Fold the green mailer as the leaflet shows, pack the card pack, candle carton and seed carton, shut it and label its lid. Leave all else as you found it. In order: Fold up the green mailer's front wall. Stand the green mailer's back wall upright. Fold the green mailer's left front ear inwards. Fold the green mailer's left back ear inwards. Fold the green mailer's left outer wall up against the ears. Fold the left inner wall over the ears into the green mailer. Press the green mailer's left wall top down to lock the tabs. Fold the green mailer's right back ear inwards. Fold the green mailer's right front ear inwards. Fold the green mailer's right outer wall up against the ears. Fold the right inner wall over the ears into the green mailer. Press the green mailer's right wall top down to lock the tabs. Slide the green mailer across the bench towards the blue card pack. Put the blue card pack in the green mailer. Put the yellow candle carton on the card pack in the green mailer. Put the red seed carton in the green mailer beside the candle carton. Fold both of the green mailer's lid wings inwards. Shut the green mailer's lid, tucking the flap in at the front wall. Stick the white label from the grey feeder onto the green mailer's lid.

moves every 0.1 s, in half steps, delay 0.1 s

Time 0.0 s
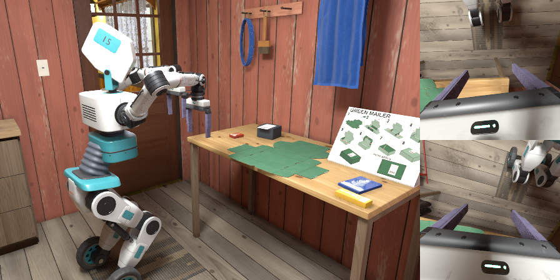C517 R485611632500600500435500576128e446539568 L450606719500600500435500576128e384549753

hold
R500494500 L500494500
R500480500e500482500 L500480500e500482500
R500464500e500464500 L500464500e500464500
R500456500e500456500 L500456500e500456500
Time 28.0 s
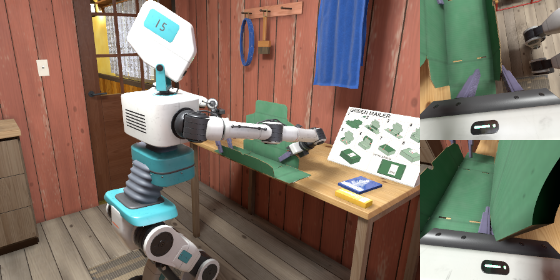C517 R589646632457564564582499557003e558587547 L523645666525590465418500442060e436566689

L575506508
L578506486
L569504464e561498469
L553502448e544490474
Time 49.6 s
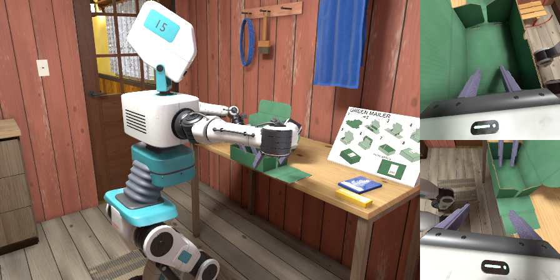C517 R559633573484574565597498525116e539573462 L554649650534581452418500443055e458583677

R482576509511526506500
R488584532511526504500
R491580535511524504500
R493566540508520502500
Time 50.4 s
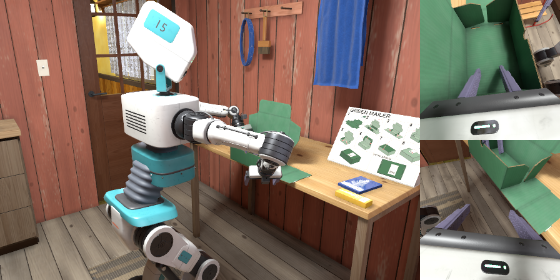C517 R554658587503565576600500496116e547577471 L554649650534581452418500443055e458582677

R504524546500510500500
R505502531
R503476511499498502500
R497462503500486500500
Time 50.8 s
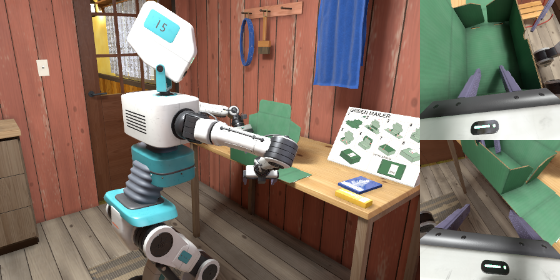C517 R554658593506566575600500492116e550580475 L554649650534581452418500443055e458583677

R496460499500480500500
R503466499498478499500
R510474501496476499500
R512476502499476497500
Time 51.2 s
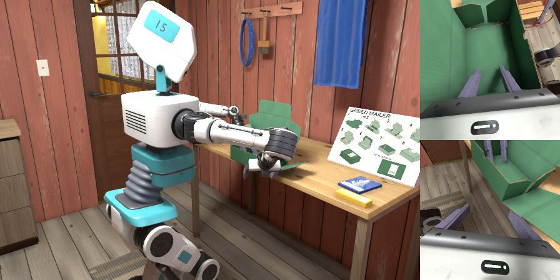C517 R554651592494567574600501508116e550574475 L555649650535581452419500442055e458583678

R516474503499474497500e501504503 Le502512494
R522468503496466499500
R529460509495460496500
R528454518496462494500
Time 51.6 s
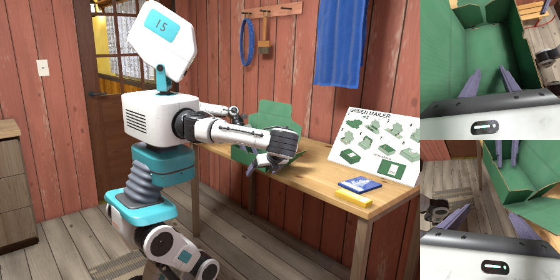C517 R557645592477570568595501531116e553574478 L555649650535581453419501441055e458582678

R525454525496468494500
R519458532494474492500
R513464536499482485500
R508470526509494467500
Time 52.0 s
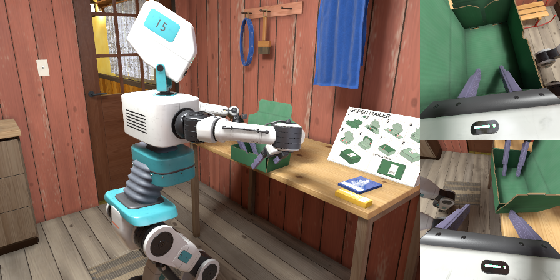C517 R561637598470574560588496548116e558572488 L555649650535581453419500441055e458582677

R506472515517502453500
R504468514521504448500
R502470520519502449500
R501482534509498461500
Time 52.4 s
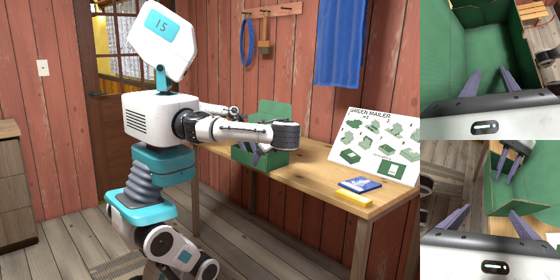C517 R562630600500571570580458543116e554570480 L555649650535581453419500441055e458582677

R505492548498494474500e524480543
R515502551489492488500
R524508548484494497500
R521516547477500505500
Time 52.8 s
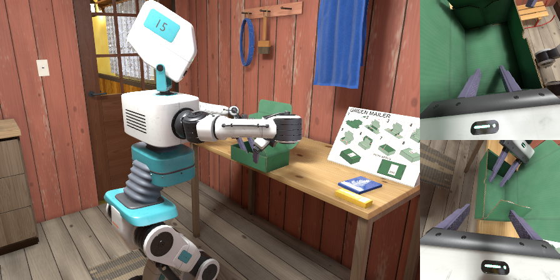C517 R564629610505574567573451548116e559566492 L555649650535581453419500441055e458582677

R515522545469504511500
R510526539459506516500
R505528531451508520500
R501528521447508521500
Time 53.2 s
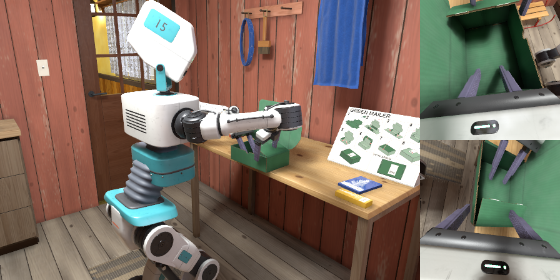C517 R566633618499590543579475556116e564561516 L555649650535581453419500441055e458582677

R501530515446506516500
R501540509448504504500
R501548503454502491500
R503552499466500489500
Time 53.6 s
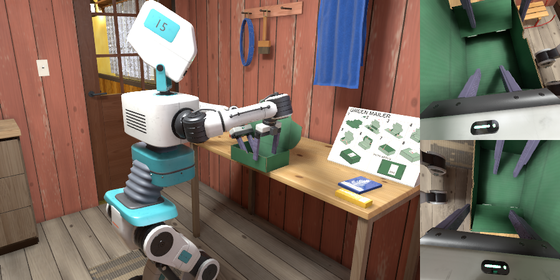C517 R565640620497600508582498557116e560559542 L555649650535581453419500441055e458582677

R504552495478500491500e483510551
R504550493488500492500e491510529
R509542492493502496500e496510513
R513526487496502499500
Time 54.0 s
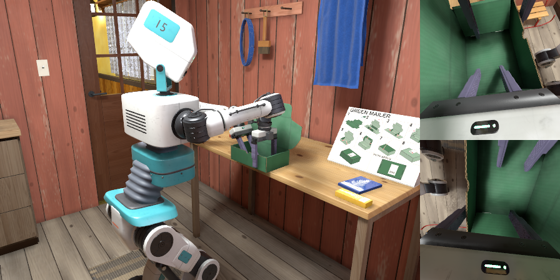C517 R566649619503600496582500557116e558561550 L555649650535581453419500441055e458583677

R517512480498500499500
R518506476498500499500 L487542500
R521504475 L484542503
R524506470 L484542505
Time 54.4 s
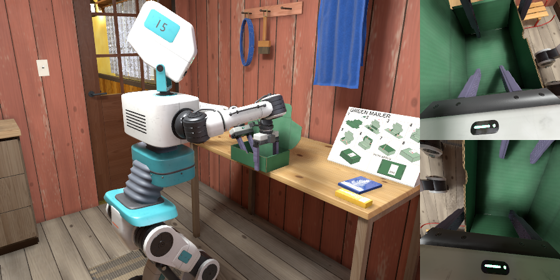C517 R568650616503600497581500559116e559561547 L555649650535581452419500441055e458583677

R531508464495506496500 L482542509
R531508462 L480542510
R528508465 L479544512
R519506479
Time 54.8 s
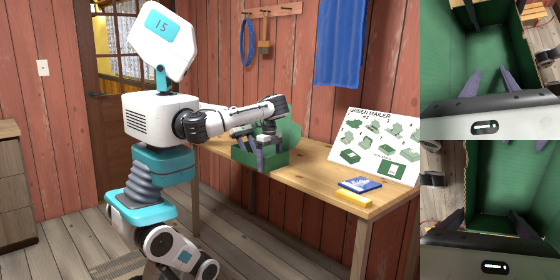C517 R571650612504600497580499560116e560561543 L555649650535580452419500442055e458583677

R519508479
hold
R519508481492510498500
hold
hold
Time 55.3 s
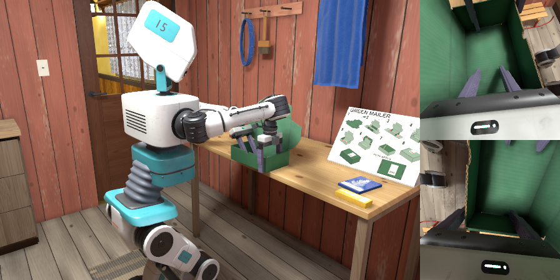C517 R571650611503600498579499561116e560561542 L555649650535580452419500442055e458583677

R511504493 L482544511
R503502505494512498500 L483542507
R494500517 L485542506
R488492525500506500500 L487542502
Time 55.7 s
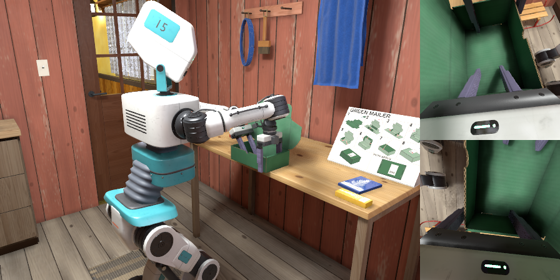C517 R570650613503600496581500558116e560561545 L555649650535581452419500442055e458583677

R485464520503504503500 L489542501
R487438506506502506500 L490542499
R494420498
R502416494503500503500
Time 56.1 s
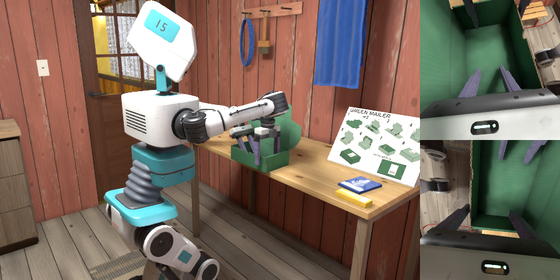C517 R567638615501600499582500557116e559556542 L555649650535581452419500442055e458583677

R509434484
R521460473
R521496475
R516524482
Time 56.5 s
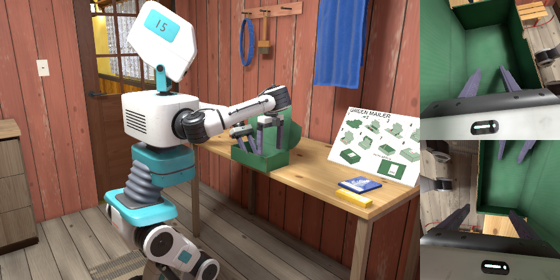C517 R570628610500600501582499557116e560552536 L555649650535581452419500442055e458583677

R509540490e504510495
R505542497
R502530501
R503524499
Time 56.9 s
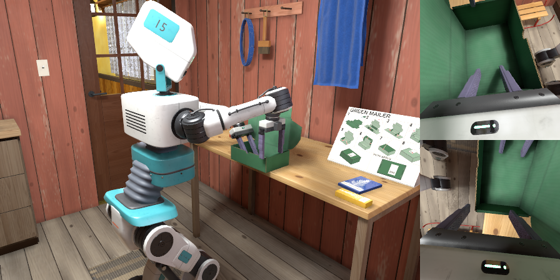C517 R571632609502600502582497557115e561553535 L555649650535581452419500442055e458583677

R502506501 L490532499
R499486504 L490522499
R498470508 L489510501
R496464507 L489502501
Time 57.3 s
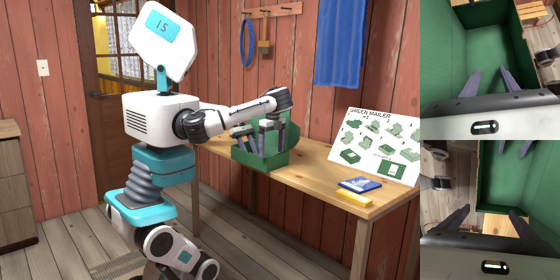C517 R571629609501600500582499557116e560552536 L555649650534581453419500442055e458582678

R497478503 L492500499
hold
hold
hold
hold
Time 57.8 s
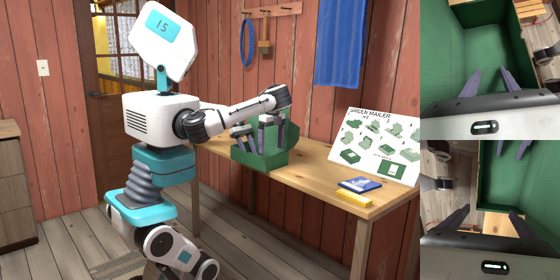C517 R571626610500600500582500557116e560551536 L554649650532582453418500443055e458582678

hold
R498500499 L500498500
R499498497
R499498497
hold
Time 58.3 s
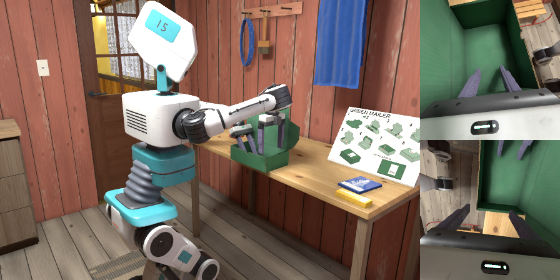C517 R570626609500600500582500557116e560550536 L554648650532582453418500443055e458581678

hold
R529498488506530496512 L497468495503496503485e501468504
R561498474514560490500 L494432492508494507500
R590508462518576489500 L485408487516496509500
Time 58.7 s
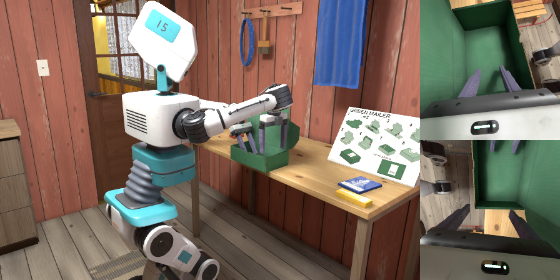C517 R577625607504600504593495538116e560550530 L553641649532584456419499441055e457575679

R607520457521580492500e507508439 L474408483518498514500
R610524458523582493500 L460430468517500514500
R605522461525582495500 L450460448515500513500
R600526465526582498500 L447490443513500511500
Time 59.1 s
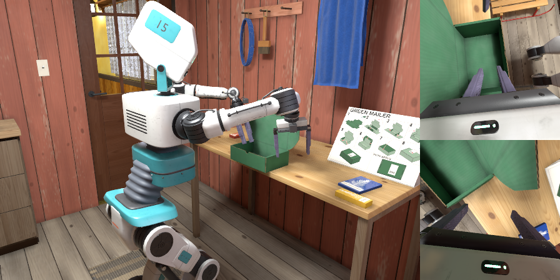C517 R600630598515598515596489475128e562553519 L545626642524592468420500440040e456560679

R597528467528578499500 L454512447510502509500
R585524471525566500500 L471540467504502506500
R564520479520550502500 L489558488
R535512490511528499500 L498564499e508526501
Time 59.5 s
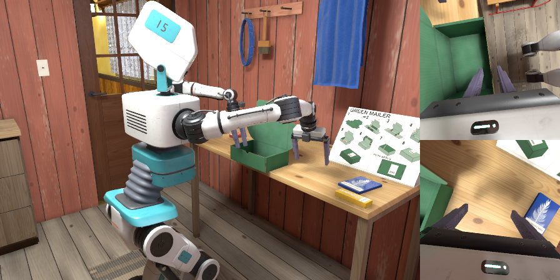C517 R618635592523594523572499431128e563558513 L539633634520594473420500440040e455560679

R511504497 L500556500e506520500
L501534498
R500500500500500500500
hold
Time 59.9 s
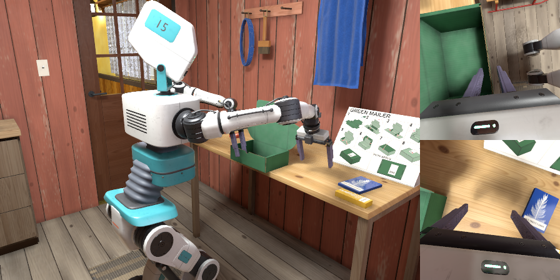C517 R620636591525594524569500428128e563558513 L539641634520594472420499440040e456563679

hold
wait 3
R499498502
hold
hold
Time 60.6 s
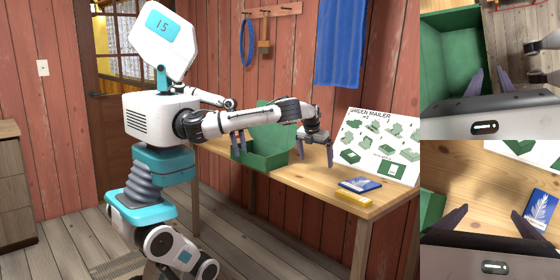C517 R620635592525594524569500428128e563558513 L539641634520594472420499440040e456563679

hold
L500500500500500500460
hold
hold
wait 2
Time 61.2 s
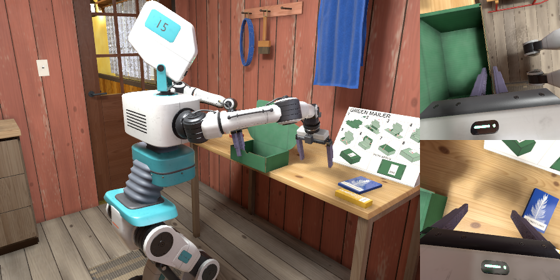C517 R620635592525594524569500428128e563558513 L539641634520594472420499440003e456563679

hold
hold
hold
L490500505
L473500512
